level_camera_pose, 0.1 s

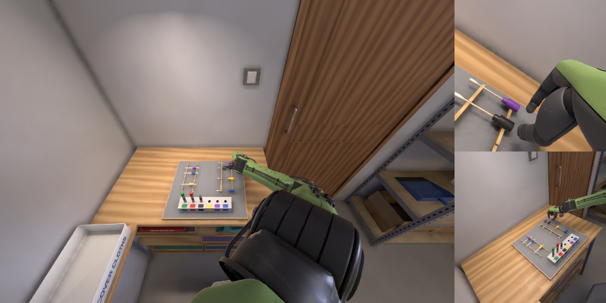R 46 691 604, -3 97 25, 0 -25 97, 10, tips 15 29 124, 15 65 125, 7 44 74, -10 40 66. Base. Head -51 44. Camera 759, 0 69 72, 100 0 0
R512673401497597525500475597010t500500500i500500500m500500500r500500500 B500500500 E500500

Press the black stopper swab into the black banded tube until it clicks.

R511673401496597525499475597010
